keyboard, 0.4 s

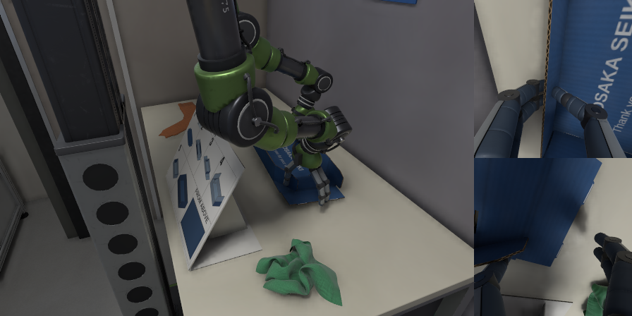R 180 577 727, 1 100 -9, 67 -7 -74, 120, tips 0 -69 145, 12 67 147, -12 68 147. L 247 581 1034, 21 98 3, -95 21 -22, 0, tips 0 6 144, 12 -9 146, -12 -8 147. Base. Camera 625, -2 53 85, 100 4 0

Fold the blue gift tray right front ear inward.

R> d10 r1 w27 e2 l1 x1 L> index 0 1 -1
